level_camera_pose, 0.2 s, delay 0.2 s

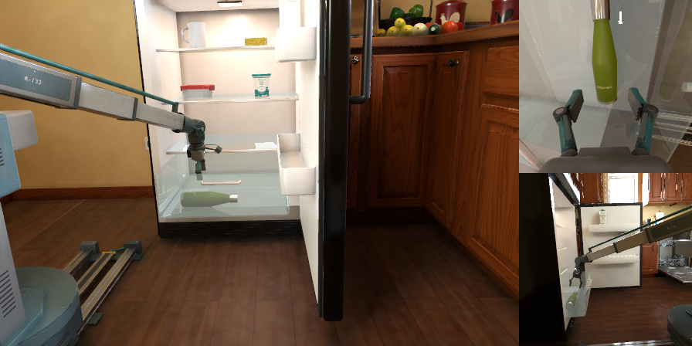R -278 460 1716, 2 96 26, -6 26 -96, 74. Base. Camera 812, -1 26 96, 100 3 0
R431615679502596526494526404074 B500500500

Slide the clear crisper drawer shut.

R436599658508590543486543411041
